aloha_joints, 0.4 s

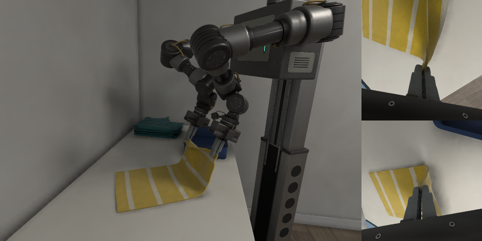R joints 78 -4 -132 118 -73 -49 128, 373 -87 144, 40 1 -92, -92 -1 -40, 4. L joints 80 -3 -139 127 -75 -53 -42, 354 137 157, 40 0 -92, -92 0 -40, 3. Torso joints 940. Base. Camera 724 817 503, -31 -91 -27, -95 31 3
[1.396, -0.058, -2.421, 2.215, -1.316, -0.932, -0.726, 0.03, 1.358, -0.076, -2.308, 2.054, -1.280, -0.858, 2.233, 0.04, 0.940, 0.000, 0.000, 0.000]

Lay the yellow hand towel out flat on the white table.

[1.257, -0.135, -2.513, 2.146, -1.388, -1.023, -0.587, 0.00, 1.238, -0.129, -2.378, 1.996, -1.322, -0.952, 2.315, 0.00, 0.940, 0.000, 0.000, 0.000]
